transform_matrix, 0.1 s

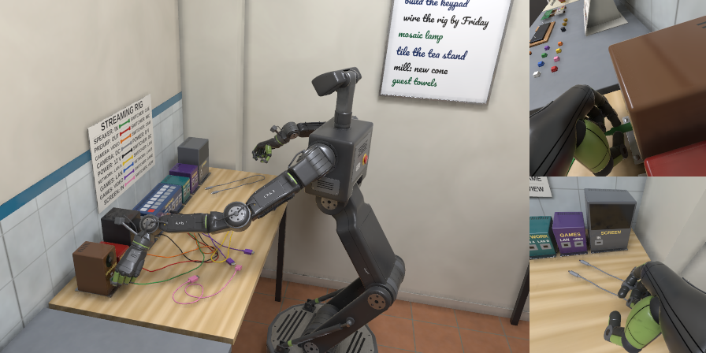R 469 -209 958, 14 46 -88, 95 -31 -1, 11, tips 17 28 106, 17 65 108, 7 43 74, -10 40 66, -21 39 59. L 521 701 836, 37 14 -92, 33 -94 0, 0, tips 16 -34 107, 19 -54 109, 7 -45 62, -11 -43 56, -22 -42 51. Base. Camera -458 1619 1826, 40 -82 -42, -89 -45 4
right matrix: 0.274 0.952 0.136 0.469 0.832 -0.305 0.462 -0.209 0.482 -0.014 -0.876 0.958; gripper: 0.011; thumb: 0.017 0.028 0.106; index: 0.017 0.065 0.108; middle: 0.007 0.043 0.074; ring: -0.010 0.040 0.066; little: -0.021 0.039 0.059
left matrix: 0.866 0.334 0.371 0.521 0.306 -0.942 0.135 0.701 0.395 -0.004 -0.919 0.836; gripper: 0.000; thumb: 0.016 -0.034 0.107; index: 0.019 -0.054 0.109; middle: 0.007 -0.045 0.062; ring: -0.011 -0.043 0.056; little: -0.022 -0.042 0.051
base: 0.000 0.000 0.000

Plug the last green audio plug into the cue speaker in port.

right matrix: 0.275 0.952 0.133 0.470 0.833 -0.305 0.461 -0.209 0.480 -0.016 -0.877 0.957; thumb: 0.017 0.028 0.107; middle: 0.007 0.044 0.074; ring: -0.010 0.040 0.065
left matrix: 0.840 0.326 0.433 0.527 0.292 -0.945 0.146 0.702 0.457 0.004 -0.889 0.837; thumb: 0.021 -0.055 0.092; index: 0.024 -0.032 0.091; middle: 0.007 -0.044 0.063
